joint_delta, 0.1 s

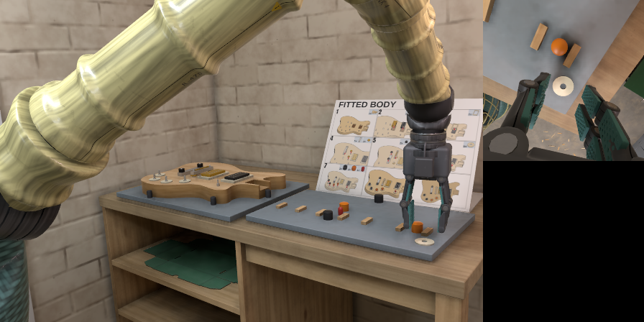R joints 160 53 -8 95 -53 -61 -2, 638 -674 948, 0 1 -100, 2 -100 -1, 48. Torso joints 572. Camera -277 -815 1257, 84 51 -20, 50 -86 -6

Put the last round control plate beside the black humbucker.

R498500500500500501500500
